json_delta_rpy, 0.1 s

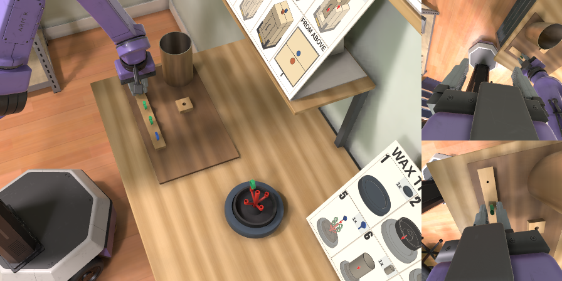R 401 -235 47, 5 13 -99, 92 -40 0, 22. L 462 -51 309, 0 0 -100, 0 -100 0, 94. Base. Camera -30 -946 1010, 39 39 -84, 71 -71 0

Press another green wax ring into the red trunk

{}
